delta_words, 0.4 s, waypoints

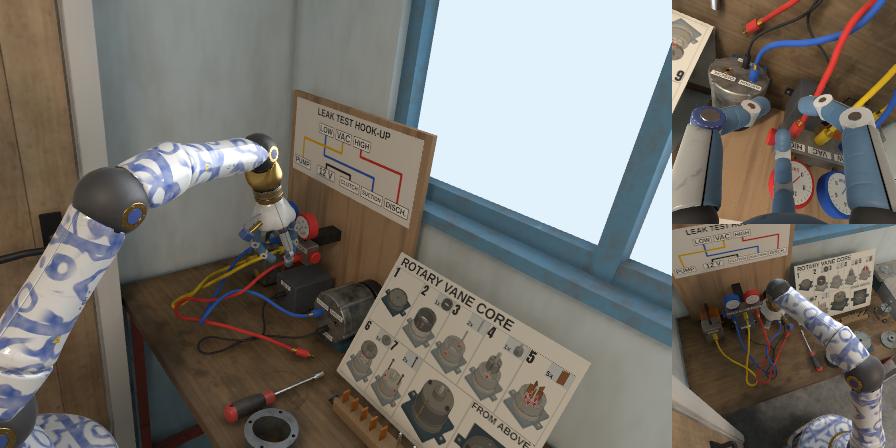R -66 511 941, 22 96 16, -50 -3 87, 35, tips 0 -25 147, 22 13 147, -24 13 147. Base. Camera 1536, 4 41 91, 99 -10 0

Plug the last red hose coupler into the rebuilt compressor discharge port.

R right 15 down 43 near 64 cw 30 tipleft 8 close 2t500500500i500499499m502500500 B500500500
